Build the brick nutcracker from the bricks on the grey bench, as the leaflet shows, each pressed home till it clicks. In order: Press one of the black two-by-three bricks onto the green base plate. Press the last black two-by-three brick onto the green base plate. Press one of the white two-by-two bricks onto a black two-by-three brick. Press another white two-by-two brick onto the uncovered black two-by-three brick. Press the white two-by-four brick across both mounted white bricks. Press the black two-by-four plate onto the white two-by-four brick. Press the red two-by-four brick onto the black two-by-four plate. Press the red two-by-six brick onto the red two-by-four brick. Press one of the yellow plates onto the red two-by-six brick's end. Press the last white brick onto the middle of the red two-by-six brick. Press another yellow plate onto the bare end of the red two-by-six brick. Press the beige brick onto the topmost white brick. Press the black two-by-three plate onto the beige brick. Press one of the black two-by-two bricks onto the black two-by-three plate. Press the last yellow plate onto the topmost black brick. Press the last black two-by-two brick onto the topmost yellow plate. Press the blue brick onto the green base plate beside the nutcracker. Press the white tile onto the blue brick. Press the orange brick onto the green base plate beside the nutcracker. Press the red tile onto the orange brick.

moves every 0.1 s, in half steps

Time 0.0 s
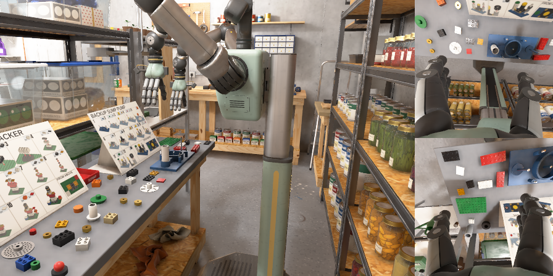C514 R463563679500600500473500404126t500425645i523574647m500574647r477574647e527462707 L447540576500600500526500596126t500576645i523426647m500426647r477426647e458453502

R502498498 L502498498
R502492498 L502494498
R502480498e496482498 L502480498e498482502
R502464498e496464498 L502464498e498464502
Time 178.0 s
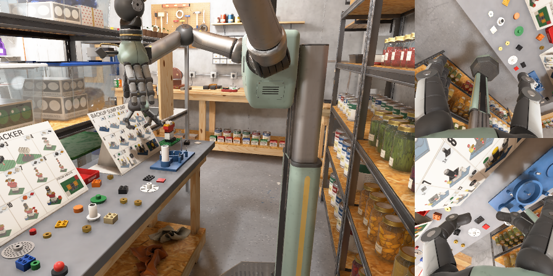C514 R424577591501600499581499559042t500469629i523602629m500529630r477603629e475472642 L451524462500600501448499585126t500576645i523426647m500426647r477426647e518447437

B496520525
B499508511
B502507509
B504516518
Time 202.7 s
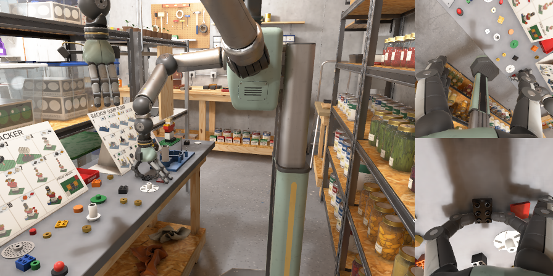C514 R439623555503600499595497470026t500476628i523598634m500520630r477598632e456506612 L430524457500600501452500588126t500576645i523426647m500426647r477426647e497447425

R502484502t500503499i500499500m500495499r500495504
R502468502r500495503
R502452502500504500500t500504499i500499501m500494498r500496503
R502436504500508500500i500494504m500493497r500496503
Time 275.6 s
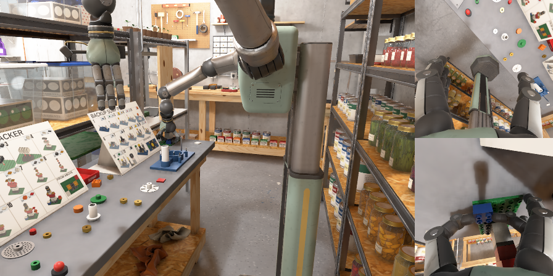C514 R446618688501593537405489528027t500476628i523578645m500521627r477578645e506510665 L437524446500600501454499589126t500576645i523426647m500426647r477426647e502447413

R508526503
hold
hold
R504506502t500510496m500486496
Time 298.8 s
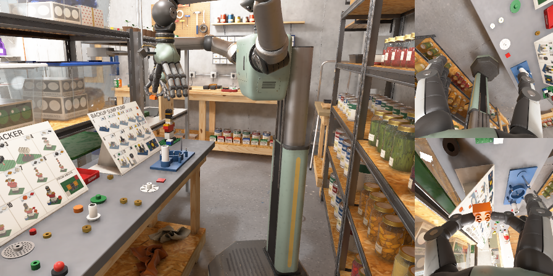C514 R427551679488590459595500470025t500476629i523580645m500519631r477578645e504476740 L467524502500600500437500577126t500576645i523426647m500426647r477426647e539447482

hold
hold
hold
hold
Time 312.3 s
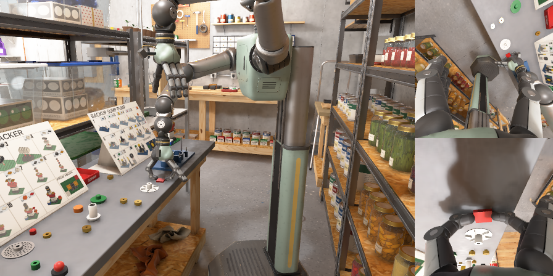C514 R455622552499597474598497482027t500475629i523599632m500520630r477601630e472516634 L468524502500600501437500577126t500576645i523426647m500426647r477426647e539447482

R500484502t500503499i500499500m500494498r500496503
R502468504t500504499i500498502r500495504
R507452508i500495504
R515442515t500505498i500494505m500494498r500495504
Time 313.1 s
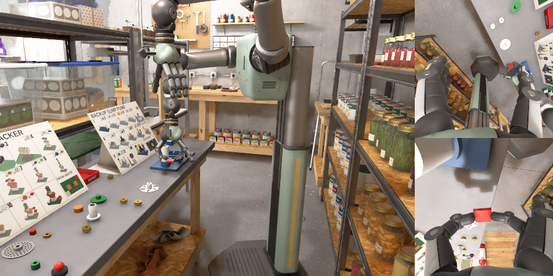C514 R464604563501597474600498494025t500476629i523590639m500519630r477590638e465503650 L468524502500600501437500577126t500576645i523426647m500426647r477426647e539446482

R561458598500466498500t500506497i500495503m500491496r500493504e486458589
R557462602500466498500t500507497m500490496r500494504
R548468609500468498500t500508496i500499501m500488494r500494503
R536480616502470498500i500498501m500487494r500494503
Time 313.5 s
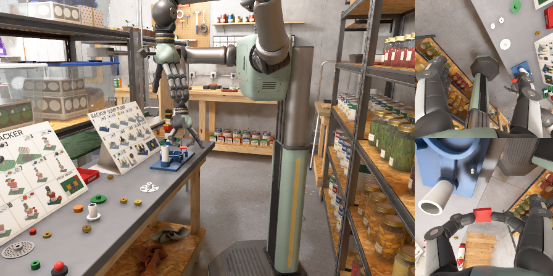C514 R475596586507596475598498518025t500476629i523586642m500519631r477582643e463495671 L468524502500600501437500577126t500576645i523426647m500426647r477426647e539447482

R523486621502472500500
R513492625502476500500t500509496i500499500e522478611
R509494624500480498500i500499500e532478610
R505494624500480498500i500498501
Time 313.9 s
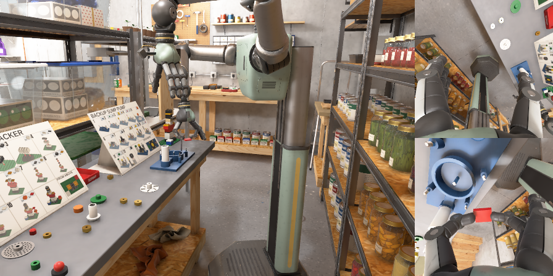C514 R478593616512596477593498538025t500476629i523584642m500519631r477578645e467490696 L468524502500600501437499577126t500576645i523426647m500426647r477426647e539447482

R505496624502482498500i500496502
R503496622502484500500
R503496624500484500500
R503494624500484500500e572488589
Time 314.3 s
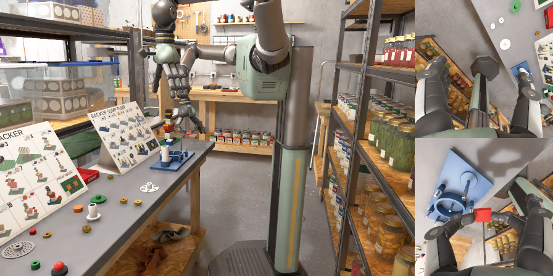C514 R478593643515597478587498549025t500476629i523581644m500519631r477578645e480488720 L468524502500600501437499577126t500576645i523426647m500426647r477426647e539447482

R503494622502486500500i500498501e578506585
R502494620502488500500
R503494622500488498500
R499492622500488500500
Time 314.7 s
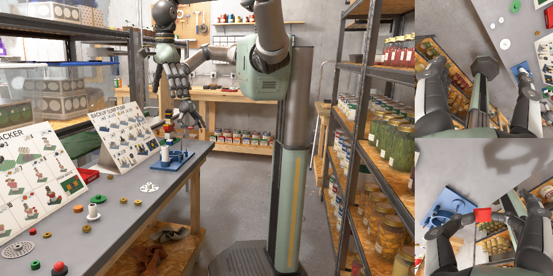C514 R477591670517596479582498557025t500476629i523579645m500519631r477578645e500490739 L468524502500600501437500577126t500576645i523426647m500426647r477426647e539447482

R493492623502482500500
R486494619502474500500
R482494618502470500500
R478494620502468500500
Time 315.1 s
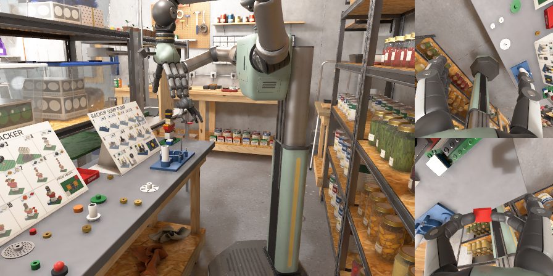C514 R474590697520596483569498572025t500476629i523579645m500519631r477578645e514492747 L468524502500600500437500577126t500576645i523426647m500426647r477426647e539447482

R476496620502470500500e512492505
R474500618502474500500
R462504613502480500500
R447510602502488500500
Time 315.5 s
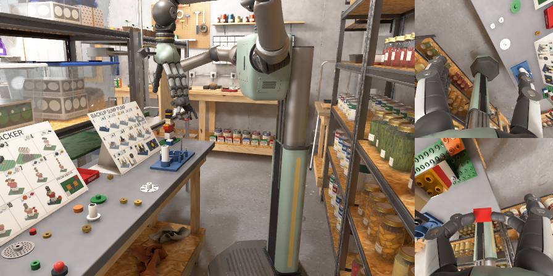C514 R466591722523596486556499583025t500476629i523579645m500519631r477578645e516491748 L468523502500600500437500577126t500576645i523426647m500426647r477426647e539447482

R428516583
R414522560504496502500
R414530530504490502500
R424536501502480502500
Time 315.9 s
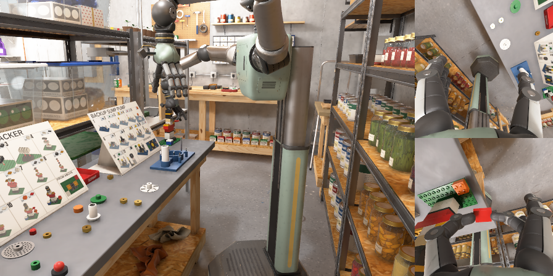C514 R448597733524596488551498586025t500476629i523579645m500519631r477578645e499491738 L467524502500600500437500578126t500576645i523426647m500426647r477426647e539447482

R442542478502472502500
R466544466502470502500
R484540469500474502500
R494536478500482502500t500507496i500499500m500489495r500499500
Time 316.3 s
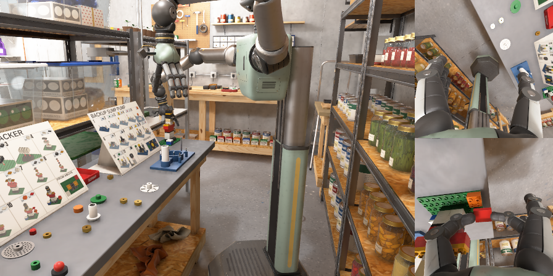C514 R441607727525596493532498595025t500476629i523579645m500519631r477578645e486496728 L468524502500600500437500577126t500576645i523426647m500426647r477426647e539447482

R499528488500492502500t500505497m500493497
R500520496t500504498m500494498
R502510500i500501499r500502500
R502504500m500494497r500502499
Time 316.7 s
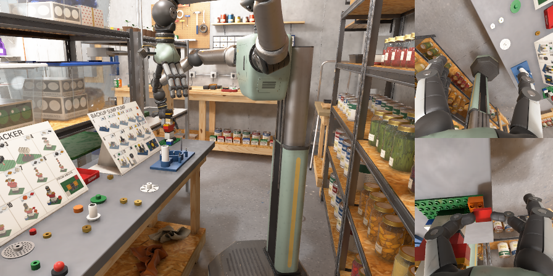C514 R441611727525597494530498595025t500476629i523578645m500519631r477579645e485498726 L468524502500600500437500577126t500576645i523426647m500426647r477426647e539447482

Ri500502499r500502499
R502498498
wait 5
R504498498
hold
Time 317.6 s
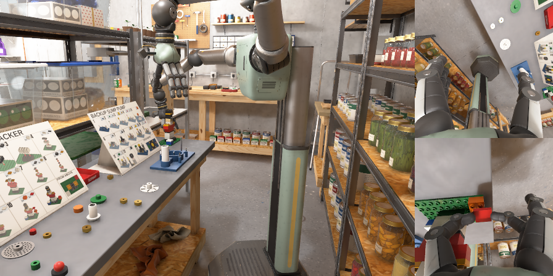C514 R441611726525597494530498595025t500476629i523580644m500519631r477580644e485498726 L468524502500600500437500577126t500576645i523426647m500426647r477426647e539447482

hold
hold
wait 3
R501502492502500506500e509508509
R499506486505500510500i500499501m500493497r500499501e515510515
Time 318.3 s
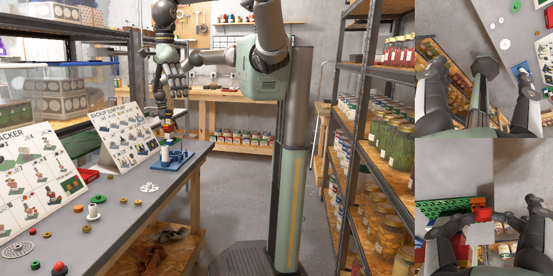C514 R441611725522597495530498595025t500476629i523580644m500519631r477580644e486499728 L467524502500600500437500577126t500576645i523426647m500426647r477426647e539447482

R501514486503500508500i500498501e509512507
R499518488r500498501e500518496
R500516494500502502500
R502510498
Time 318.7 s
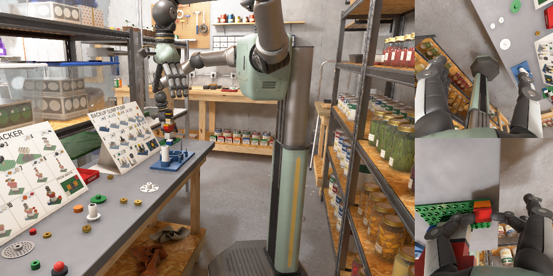C514 R440615724519598496531498595025t500476629i523578645m500519631r477578645e488502729 L468524502500600500437500577126t500576645i523426647m500426647r477426647e539447482

R504510500
R506518502t500506498m500491496
R506520502500498500500t500507497m500489495
R506522504t500504499i500503499m500493498r500503498
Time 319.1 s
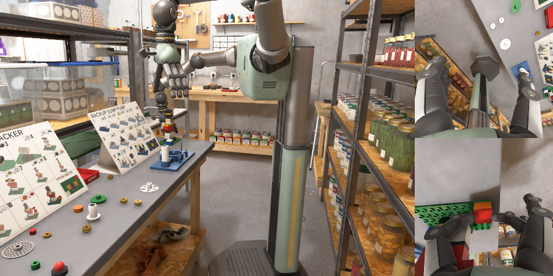C514 R440616723519598496531498595025t500477628i523578645m500520629r477578645e488502729 L468524502500600501437499577126t500576645i523426647m500426647r477426647e539447482

Rt500503500i500508496m500493499r500508496
R506518504i500511494r500511494
Ri500510494r500511494
R506516504500500498500i500508495r500508495
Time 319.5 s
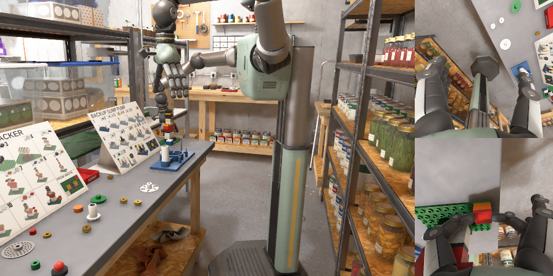C514 R440617724518598496531498595026t500476628i523588640m500519628r477588640e488503729 L468524501500600501437499577126t500576645i523426647m500426647r477426647e539447482

R504514502i500506496r500506497
R504502500
R504490498500498500500t500503500i500501499m500495501r500501499
R504490498t500501500i500499501m500498499r500500499
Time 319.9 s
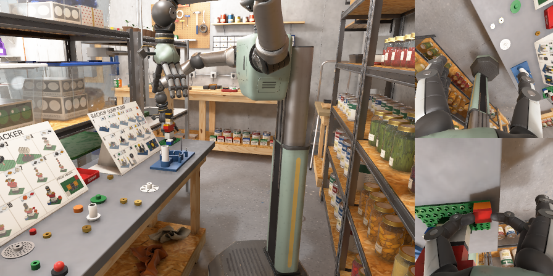C514 R440616723519598496530498595025t500476629i523593637m500519630r477593637e488502729 L467524502500600500437500577126t500576645i523426647m500426647r477426647e539447482

Rt500499500i500498501m500500498
Rt500498499i500498501r500498501
Rm500501498
Rt500498499m500502499
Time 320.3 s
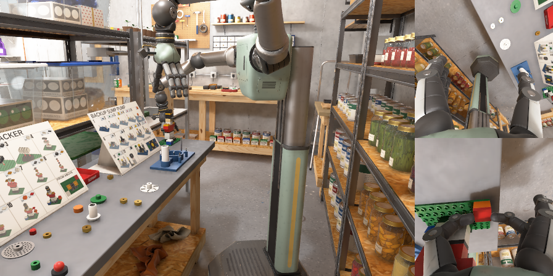C514 R440616723519598496530498595027t500475628i523591638m500519628r477592637e488502729 L468523502500600500437500577126t500576645i523426647m500426647r477426647e539447482

Rt500496500i500504498m500505501r500502499
Ri500506496m500507502r500507495
Rt500497501i500508495m500507502r500509494
Ri500507494r500508494
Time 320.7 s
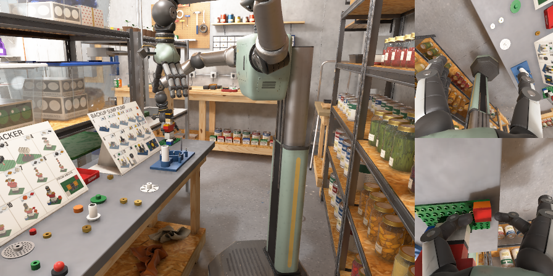C514 R440616723519598496530498595037t500471628i523598633m500526630r477599632e488502729 L468524502500600500437500577126t500576645i523426647m500426647r477426647e539447482

Ri500506495r500505496
Rm500501501r500502498
hold
Rr500502498
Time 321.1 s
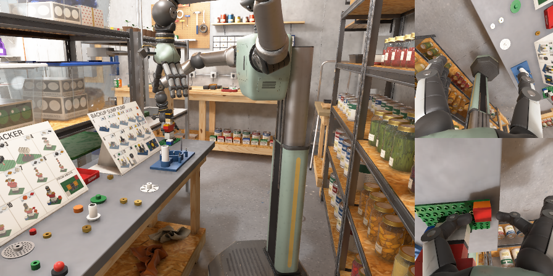C514 R440616723519598496530498595040t500470629i523602630m500528631r477600632e488502729 L468524502500600500437500577126t500576645i523426647m500426647r477426647e539447482

hold
hold
R502484500
R502466500r500503497
R502446502
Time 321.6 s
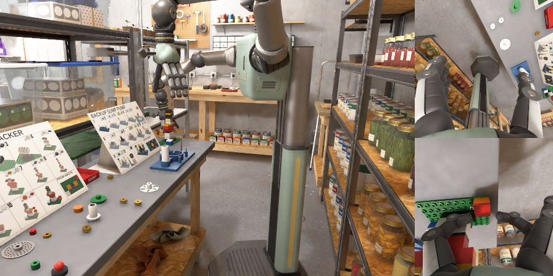C514 R440611724519598496530498595040t500470629i523602630m500528631r477601631e489500730 L467524502500600500437500577126t500576645i523426647m500426647r477426647e539447482

R498432504
R495418508
R491408515
R489404519
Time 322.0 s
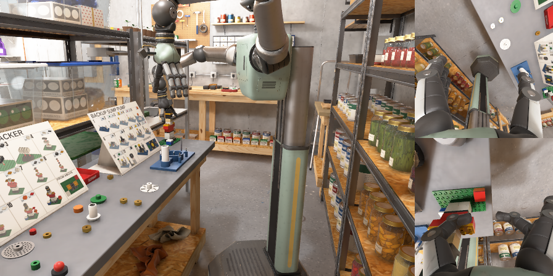C514 R438592726518598496530498595040t500470629i523602630m500528631r477600631e492492733 L468524502500600500437500577126t500576645i523426647m500426647r477426647e539447482

R489406519e497450492
R491414517e495448488
R493426515e493460486
R495440512e491472487
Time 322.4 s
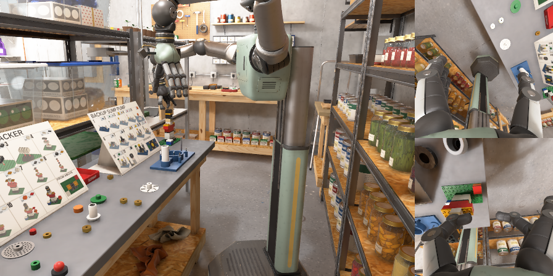C514 R436575730518598496530498595040t500470629i523602630m500528631r477600631e493482733 L468524502500600500437500577126t500576645i523426647m500426647r477426647e539447482

R495454510e491472485
R496466506e491474485
R498474504502500500500e493482488
R502486502e493490490
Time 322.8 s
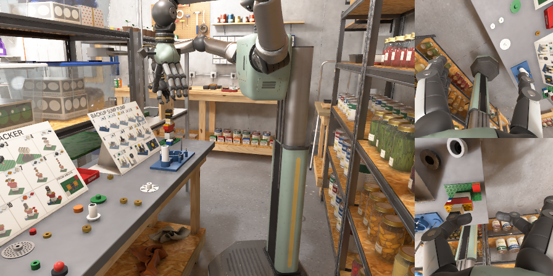C514 R435568731518598497530498595040t500470629i523602630m500528631r477600631e492477731 L468524502500600500437500577126t500576645i523426647m500426647r477426647e539447482

hold
hold
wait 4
R502500498
hold
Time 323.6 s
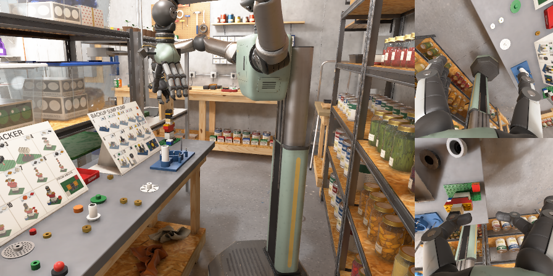C514 R435568731519598497530497595040t500470629i523602630m500528631r477600631e492476730 L468524502500600500437500577126t500576645i523426647m500426647r477426647e539447482

hold
hold
hold
hold
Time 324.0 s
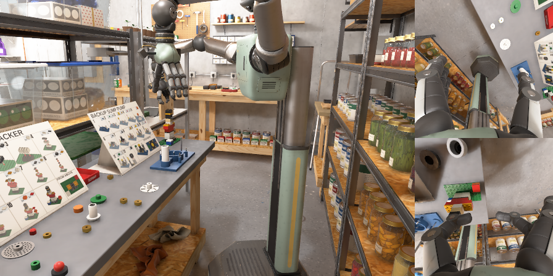C514 R435568731519598497530497595040t500470629i523602630m500528631r477600631e492476730 L468524502500600500437500577126t500576645i523426647m500426647r477426647e539447482

hold
hold
hold
hold
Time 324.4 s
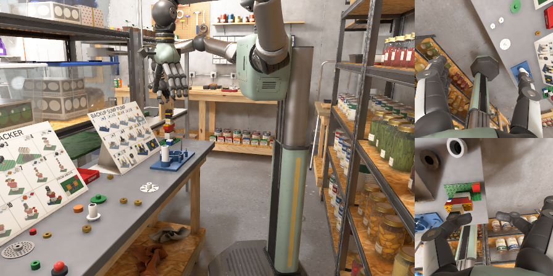C514 R435568731519598497530497595040t500470629i523602630m500528631r477600631e492476730 L468524502500600500437500577126t500576645i523426647m500426647r477426647e539447482

done
